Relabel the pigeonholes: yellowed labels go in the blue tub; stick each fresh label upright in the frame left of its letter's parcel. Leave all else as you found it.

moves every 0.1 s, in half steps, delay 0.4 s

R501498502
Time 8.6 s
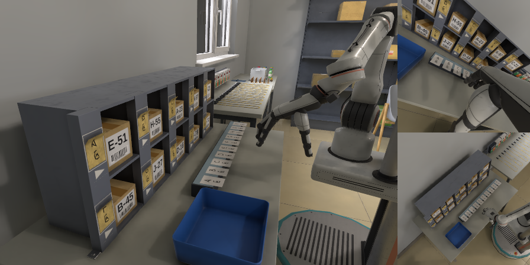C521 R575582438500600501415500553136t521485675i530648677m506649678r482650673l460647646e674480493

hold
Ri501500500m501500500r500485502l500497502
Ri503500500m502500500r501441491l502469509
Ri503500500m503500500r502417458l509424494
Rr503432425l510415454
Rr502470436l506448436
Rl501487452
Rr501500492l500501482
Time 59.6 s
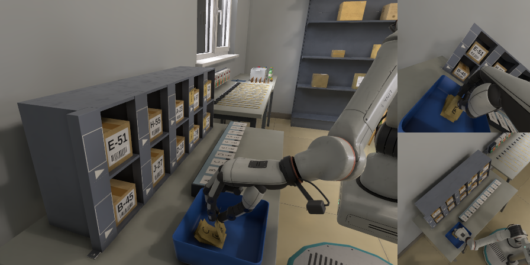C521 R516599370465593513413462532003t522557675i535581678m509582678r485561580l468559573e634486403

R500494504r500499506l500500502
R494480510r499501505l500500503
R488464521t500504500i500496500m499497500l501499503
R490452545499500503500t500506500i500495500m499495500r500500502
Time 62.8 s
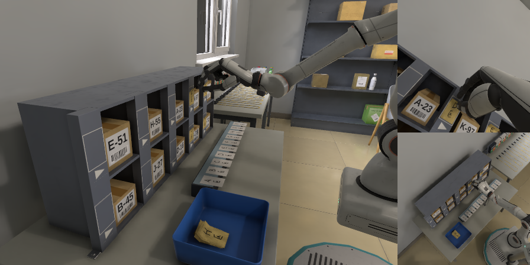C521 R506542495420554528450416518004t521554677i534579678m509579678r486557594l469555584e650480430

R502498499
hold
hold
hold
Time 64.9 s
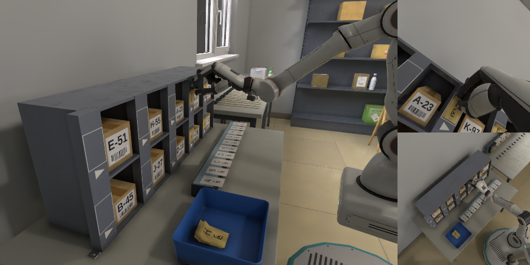C521 R501547497420552529451415518006t521554677i534581678m509581678r486557594l469555584e643482434

R500502500t503526489i497486495m499487494r500500496l501501496
Rt504533484i497482493m499483491r500500496
Rr500500496l501501496
Ri496482492r500500496l501501497
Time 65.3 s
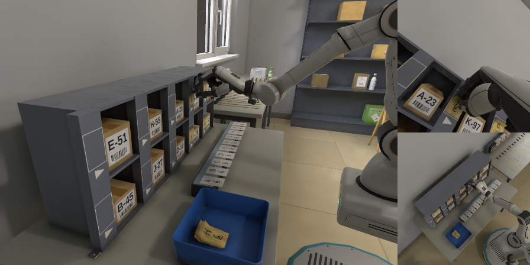C521 R501549497420553529451415518000t522559676i533579678m509579677r486557593l470555584e642482434

R502504499m498483492r500501496l501501497
R512498497t503529486r500501496l500501497
R524494491r499501496l500501497
R533492480
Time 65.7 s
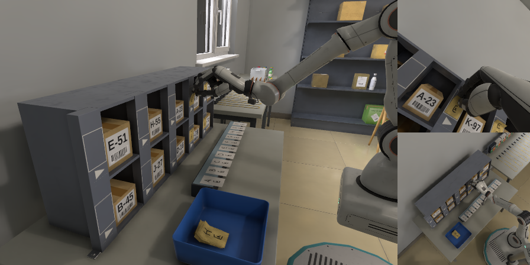C521 R501550497420553529451415518000t522563674i534578678m510578677r486557587l470557579e642482434

R535492466r499501497l500501497
R527500440498500496500
R515514422496500491500
R505522404496500487500r500502498
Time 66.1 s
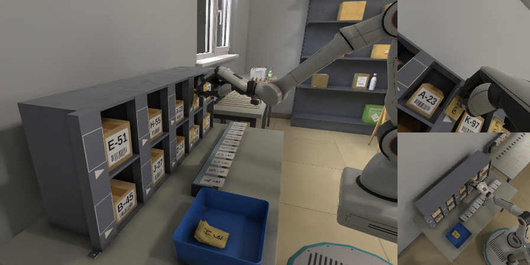C521 R505549495420553529451415518000t522562674i533577677m509577677r486558583l470558575e645481432

R502526399495500485500
R503528396492500484500
R503526396492498484500
R502526397495498485500
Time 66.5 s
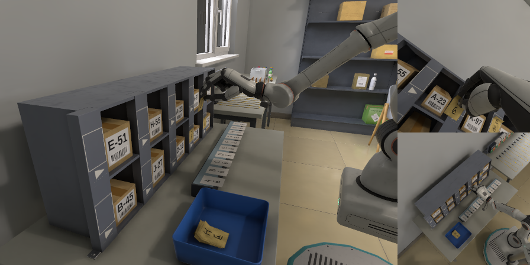C521 R510552479423557528446418520000t522562674i533577677m509577677r486559580l469559573e654480426

R501528395494498483500
R502528397492498484500
R502526399492498484500
R503528396492498484500
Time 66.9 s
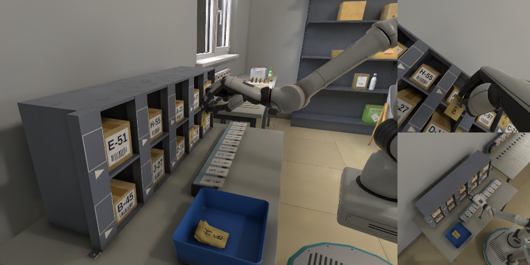C521 R511559455431567526437426523000t522562674i533577677m509577677r486560580l469559572e661479423

R502528397492500484500
R501528400492500484500
R501528400492498484500
R502528397492498484500
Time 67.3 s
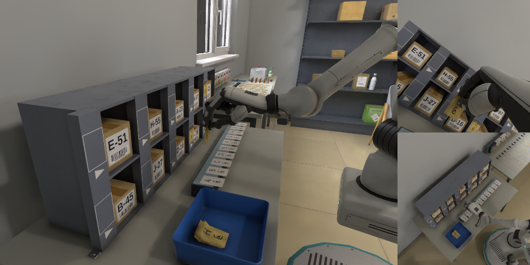C521 R512566432439576523429435526000t522562674i533577677m509577677r486560580l469559572e661479423

R502528397492498484500
R503528401492498484500
R502528399492498484500
R501528402492500484500
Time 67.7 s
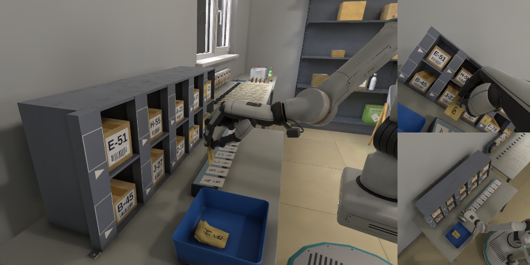C521 R513573409449584519422445529000t522562674i533577677m509577677r486560580l469559572e655479421

R501528404493500486500
R501534420495498489500
R501542437497498493500
R502554459
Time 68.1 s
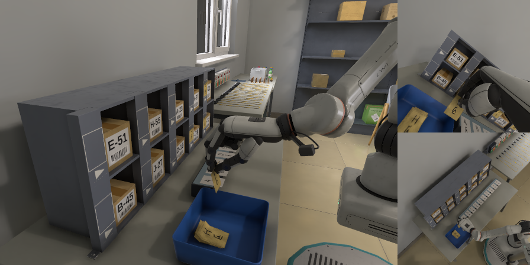C521 R515579386459590515416457531000t522562674i533577677m509577677r486560580l469559572e647481414

R502562477t502522491i498487495m499487494
R500554491t501507497i499495498m500496498
R500540500t500499500i500501500m500501500
R501520502t500499500i499502500
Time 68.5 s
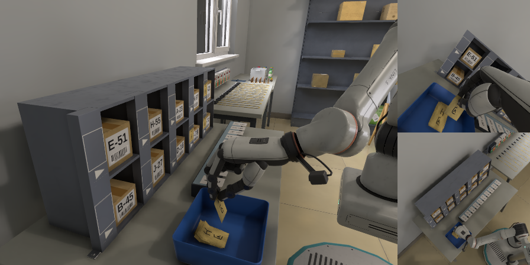C521 R516589371465593514413462532000t522562674i533577677m509577677r486560580l469559572e638484406

R501508502t500499500i500502500m500502500
Rt500498500i500502500m500502500
Rt500493500i500505500m500506500r500499502l500499502
Rt500488501i500507500m500507500r500496504l501497504
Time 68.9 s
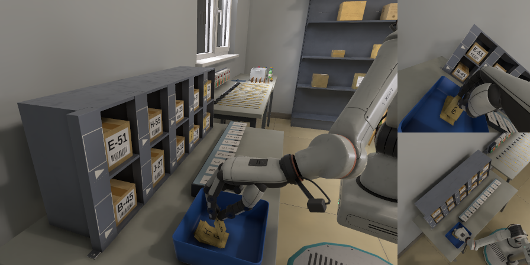C521 R516599370465593513413462532000t522560675i533579678m509579678r486560580l469559572e634486403

Ri500505500r500498508l501497507
Rt500493501r500499506l501499505
R503498501r500500504l500500503
R504498503r500500503l500500502
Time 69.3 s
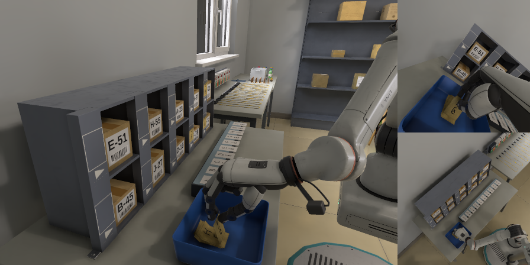C521 R515599370465593513413462532010t522553675i533585678m509585678r486558582l469558574e633486403

Rr500500503l500500502
Rr500500503l501500502
Rr500500503l501500502
Rr500500503l501500502
